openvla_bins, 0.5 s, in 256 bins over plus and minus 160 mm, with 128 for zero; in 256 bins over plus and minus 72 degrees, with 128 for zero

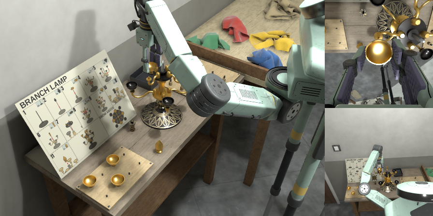R -40 -154 1251, 1 75 66, 58 -55 61, 42. Base. Camera 981, 2 -77 -64

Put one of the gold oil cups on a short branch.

126 130 132 128 128 128 68 128 128 128
